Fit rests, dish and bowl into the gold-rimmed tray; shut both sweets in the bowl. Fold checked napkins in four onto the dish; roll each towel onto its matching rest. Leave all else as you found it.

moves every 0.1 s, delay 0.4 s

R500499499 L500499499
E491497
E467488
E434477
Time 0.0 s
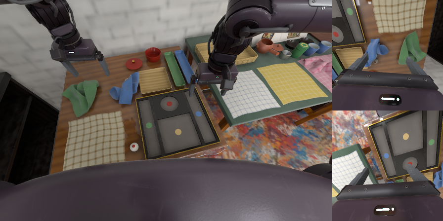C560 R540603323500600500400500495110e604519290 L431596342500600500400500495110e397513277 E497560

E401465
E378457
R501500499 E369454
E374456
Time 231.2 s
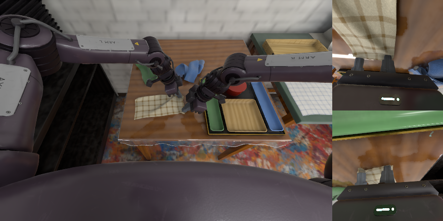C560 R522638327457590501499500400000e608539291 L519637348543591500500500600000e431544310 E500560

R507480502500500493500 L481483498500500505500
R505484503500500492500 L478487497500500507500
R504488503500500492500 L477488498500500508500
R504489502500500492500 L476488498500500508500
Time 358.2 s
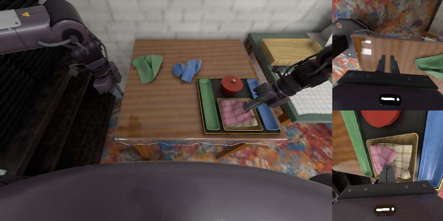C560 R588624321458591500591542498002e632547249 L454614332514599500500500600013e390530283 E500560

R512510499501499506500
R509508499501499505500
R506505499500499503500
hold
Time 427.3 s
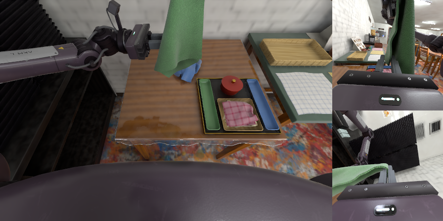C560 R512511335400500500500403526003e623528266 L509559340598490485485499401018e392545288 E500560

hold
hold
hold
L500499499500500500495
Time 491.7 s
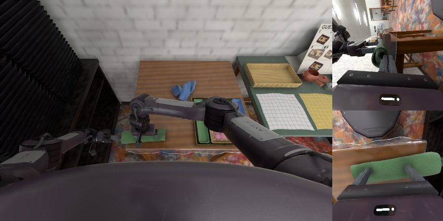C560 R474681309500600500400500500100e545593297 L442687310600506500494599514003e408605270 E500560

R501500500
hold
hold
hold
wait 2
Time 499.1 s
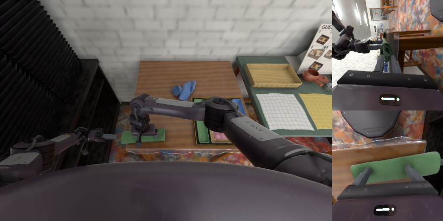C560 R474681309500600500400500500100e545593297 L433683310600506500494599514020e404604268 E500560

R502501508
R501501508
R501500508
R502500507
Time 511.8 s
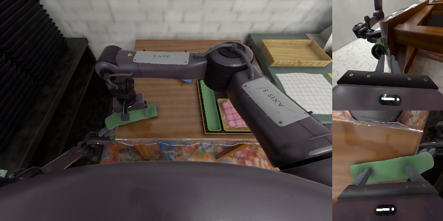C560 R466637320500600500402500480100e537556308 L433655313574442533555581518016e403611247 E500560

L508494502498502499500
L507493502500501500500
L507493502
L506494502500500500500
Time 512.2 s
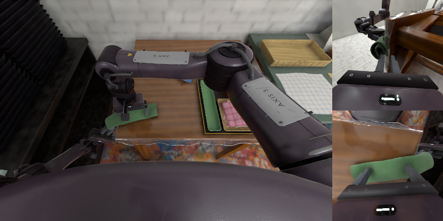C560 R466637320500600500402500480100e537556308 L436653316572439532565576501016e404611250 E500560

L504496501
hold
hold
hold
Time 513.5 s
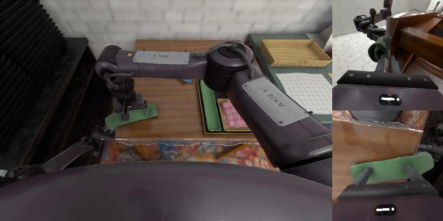C560 R466637320500600500402500480100e537556308 L440650317572438532565576499016e403611248 E500560

L501499500500500500497
hold
L501499499500500500497
L500499499
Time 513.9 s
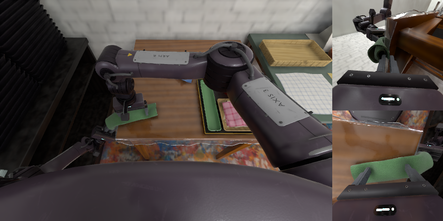C560 R466637320500600500402500480100e537556308 L441650317572438532565576499011e403611248 E500560

hold
hold
hold
L501499499500500500505
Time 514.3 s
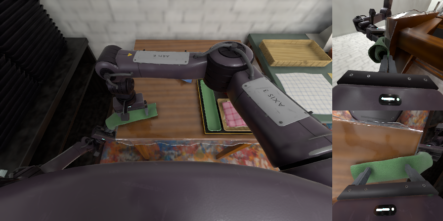C560 R466637320500600500402500480100e537556308 L441650317572438532565576499003e403611248 E500560

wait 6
R502498499500498500500e500494500 L500497500502499504500
R502495499500497500500e500489500 L499495501504497508500
R503492499500495500500e500488501 L498493501507495511500
R502489498500494500500e500488500 L498492500508495513500
R503487499500494500500e500487500 L498492500509495514500e490492496
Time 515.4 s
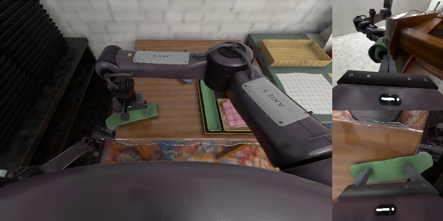C560 R466637320500600500402500480100e537556308 L441650317572439532565576499003e403610248 E500560

R503486499500494500500e500486500 L498491501510496515500e483485494
R503487499500494500500e499487499 L498491501510496515500
R502487499500494500500e500486499 L497491501510497515500
R502487499500494500500e501486499 L497491501511498514500
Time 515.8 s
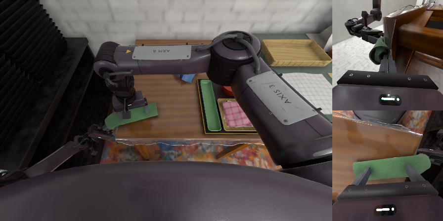C560 R467633319500600500404500472100e538551309 L440647318580449531550586511003e397607244 E500560

R503486499500494500500e499485498 L498491501511499514500
R505483499500492500500e503481498 L498491501512500514500
R508479500500488501500e506474497 L498490501512500514500
R513479500500486502500e514474498 L500489502512501513500
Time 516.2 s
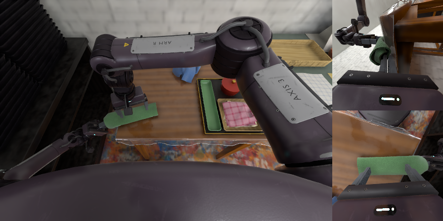C560 R467627319500600500407500463100e538544309 L438644318588463529530592527003e389599241 E500560

R518481500500486503500e520475498 L501487502512501513500
R522485500500486503500e524478498 L502485503511502514500
R523487500500485503500e527483498 L503485503511503514500
R524489500501485504500e530489499 L503485503512503513500
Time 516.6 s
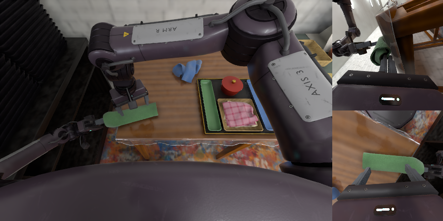C560 R470619319499600500414499450100e541535308 L438640319594477524510589544002e383590242 E500560

R525489500501486504500e531492498 L503485503512504513500
R525488500501486503500 L503484502512505513500
R524489500501486503500 L502484502512506512500
R524488501501486504500 L502484503512506512500
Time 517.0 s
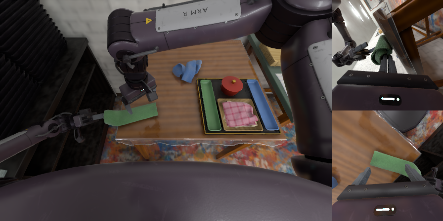C560 R479613320494600500427496432100e552525307 L438634321598493518495581559002e377578244 E500560

R525489501502486504500 L503484503512507512500
R525489500502485504500 L504484502511508511500
R524489500502485503500 L505483502511508511500
R522490501502485503500 L506482502512508511500
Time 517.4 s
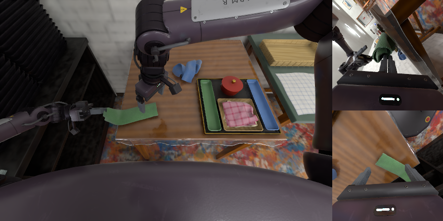C560 R489608320489599500444494417100e566522306 L439627323599509510486567573002e374567247 E500560

R519492501503485503500e522495490 L507482502512507512500
R517494501503486503500e520496490 L510481501512506512500
R516495500503486503500 L511480501512506512500
R516494501503485503500 L511480501512506513500
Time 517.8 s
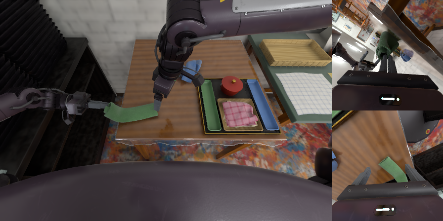C560 R500604321483599500464494407100e580520302 L440620324597525503485550585002e373561249 E500560

R515494501504484504500e519505492 L511480501511506513500
R515495501504484504500 L511481501511506513500
R516495500504484503500 L511481501511507512500
R516495501504484503500 L511480501510508512500
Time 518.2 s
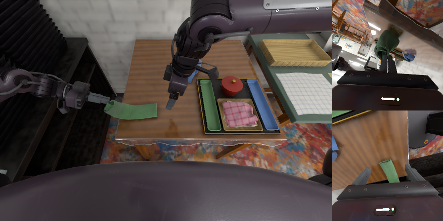C560 R507601322479598500487497401100e590519297 L444613325591542500486531594002e372557250 E500560

R515495501504484503500 L511480501510508512500
R516495501505485503500 L512480501510508513500
R516494500505485503500 L511480501509509513500
R514495500505485503500 L511480501509510512500
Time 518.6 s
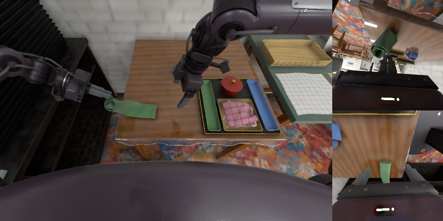C560 R513599323473596500512503401100e599520293 L448605326581559500491512599002e372555251 E500560

R513496501505486503500 L511480501509510512500e509492525
R511497501505486504500 L510480500508510512500e509487526
R509497500505486504500 L510479500508511511500e510484525
R507498500506486504500 L510479500508512510500e510477521
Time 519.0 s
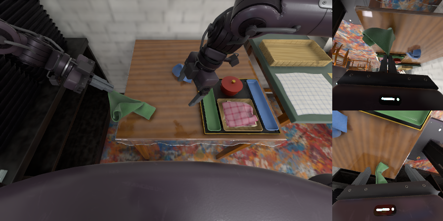C560 R520597323469595500535511407100e606522287 L453596327568573499504497600002e374554258 E500560

R506498500506485504500 L509478499508513509500e510467515
R505499500506485504500 L508478499507513508500e509466511
R504499500507485504500 L507479499507513507500e512467510
R504500499507484504500 L507480499506513507500e513467508
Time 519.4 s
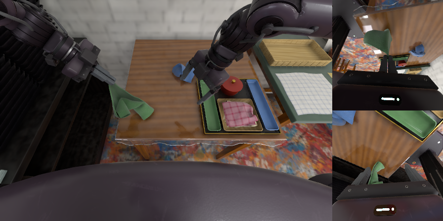C560 R524596324463593500553520418100e611523282 L457587327554584500521487597002e378549268 E500560

R503500499508484504500 L508480499506512508500e515467507
R504499500508485505500 L508480499506512508500e517467506
R504499500508485505500 L507480499505513508500e518467505
R504499500508485504500 L507480499505513507500e520467503
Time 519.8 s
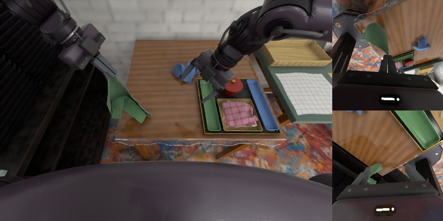C560 R526596324458591500569532435100e615525279 L460578327544590500542480589002e382535273 E500560

R504500499508485504500 L507480499505513507500e521467501
R503499500509486504500 L506479499504514508500e524467500
R503499500509486504500 L507480499503514508500e526467498
R504500500509486505500 L507480499503513507500e527469496
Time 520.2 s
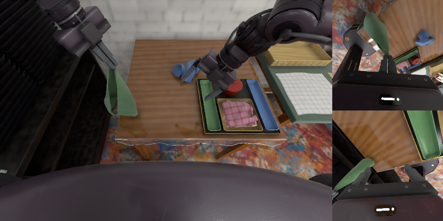C560 R527596325452588499579543457100e618527275 L463570327532595500560480577002e389520275 E500560

R504500500509486505500 L507480499503513507500e527471495
R503499499507489503500 L505485499502510506500e524478496
R501499499505493502500 L503490499502507504500e518485497
R500499499503496501500 L501495499501504502500
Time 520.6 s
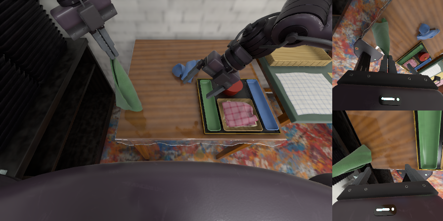C560 R529596325446584500583553482100e621529272 L466561327521598500577483562002e398506274 E500560

R499499499
hold
L499499499
hold
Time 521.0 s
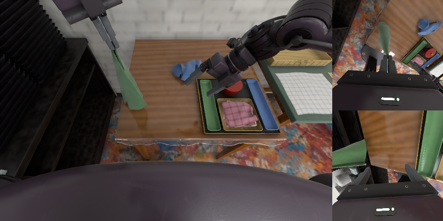C560 R530596325442582499582558500100e622531270 L468555327514599500586488550002e408496272 E500560

hold
hold
hold
hold
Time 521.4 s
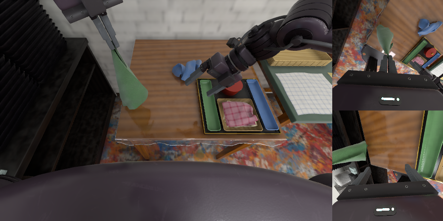C560 R530596325443582499582557500100e622531270 L469555327514599500586488550002e409495272 E500560

R498500499 L499501498
hold
hold
hold
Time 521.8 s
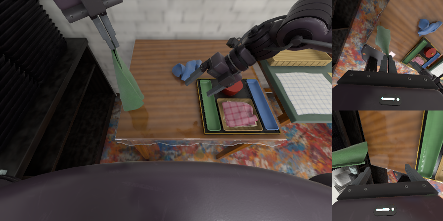C560 R530596325443582499582557500100e622531270 L469555327514599500586488550002e409495272 E500560

hold
hold
hold
hold
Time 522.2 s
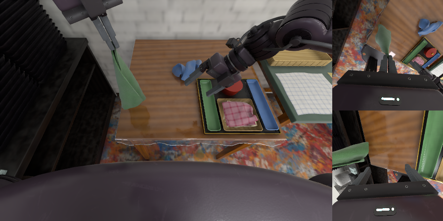C560 R529596325443582499582557500100e622531270 L468555327514599500586488550002e408495272 E500560

hold
hold
hold
hold
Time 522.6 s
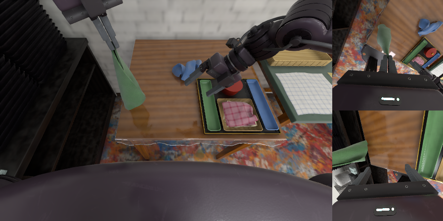C560 R529596325443582499582557500100e622531270 L468555327514599500586488550002e408495272 E500560

hold
hold
hold
hold
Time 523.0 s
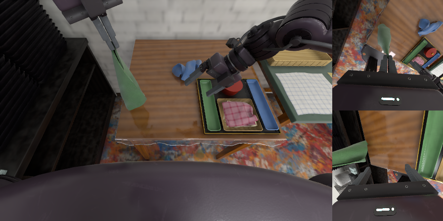C560 R529596325443582499582557500100e622531270 L468555327514599500586488550002e408495272 E500560

hold
hold
hold
hold
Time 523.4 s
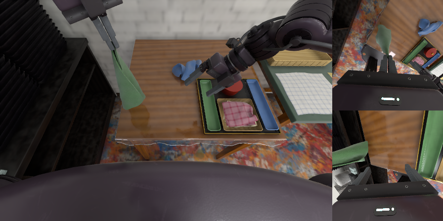C560 R529596325443582499582557500100e622531270 L468555327514599500586488550002e408495272 E500560

hold
hold
hold
hold
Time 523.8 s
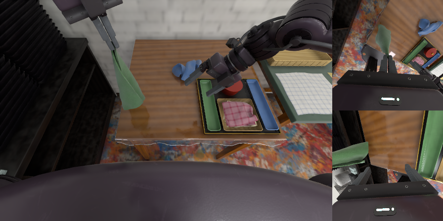C560 R529596325443582499582557500100e622531270 L468555327514599500586488550002e408495272 E500560

hold
hold
hold
hold
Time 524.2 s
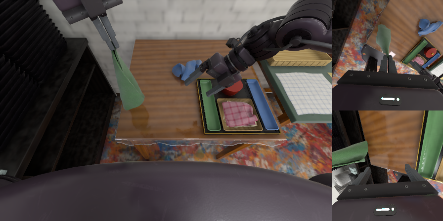C560 R529596325443582499582557500100e622531270 L468555327514599500586488550002e408495272 E500560

hold
R499499499501500501460 L499498499501505500500e504495497
R499499499501499501460 L500498499501509500500e506491492
R499498499501498501460 L501497498502513500500e508489490
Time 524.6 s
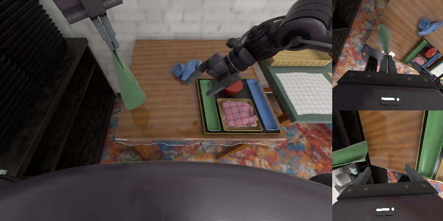C560 R529596325443582499582557500100e622531270 L468555327514599500586488550002e408495272 E500560

R499498500502498502500 L500496499502517500500e509490490
R499499499502498502460 L500496500503518500500e508492493
R499499499502497502460 L501496500503518500500
R499498499502497502460 L500496499503518500500
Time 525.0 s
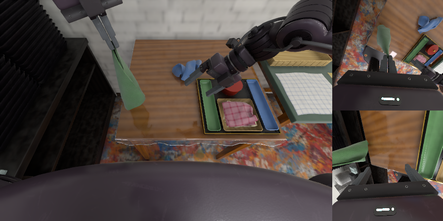C560 R529596325442581499581558502100e623531270 L469555327514599500590488542002e409493270 E500560

R499499499502498502467 L500496500502518499500
R498499499502498502500 L501496499502518500500
R499499499501498502500 L501496499503518500500
R499498499502498502500 L501496500503518500500
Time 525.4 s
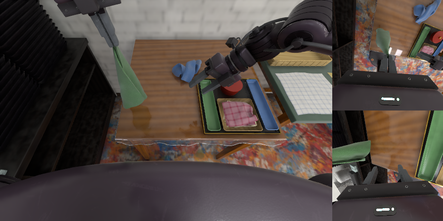C560 R529595325439579500579561507051e623532269 L469553327513599500598487515002e412490266 E500560

R498498499502498502500 L500496500502518500500
R498499499502498501500 L500496499502518500500
R499499500502498501500 L500496499503518500500
R499499499502498502500 L500496499503518500500
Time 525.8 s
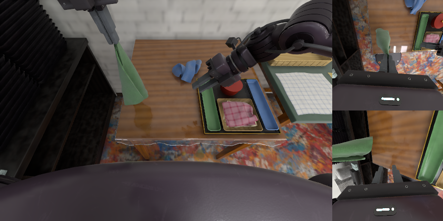C560 R529595325437577499577563510026e624533268 L470552328514599500598486487002e414488265 E500560

R499498499502498502500 L501496500503517499500
R499498499502497502500 L501496500502517499500
R499498500502497502500 L500496499502518500500e504499503
R498498500504496504500 L500497499503517500500e502501505
